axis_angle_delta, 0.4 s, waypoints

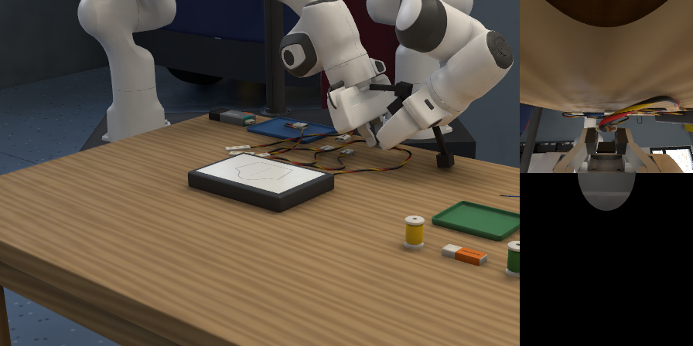R 608 194 42, 24 36 -90, 84 -54 1, 23. L 625 221 39, -40 -60 -69, 84 -55 0, 20. Camera 2221 6 520, -95 -2 -32, -1 100 -3

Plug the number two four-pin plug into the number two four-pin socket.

right position: 0.2 0.0 -0.5; gripper: 0.0
left position: 0.2 0.4 -0.2; rotation: 0.24 -0.12 0.96 0.8; gripper: 0.0
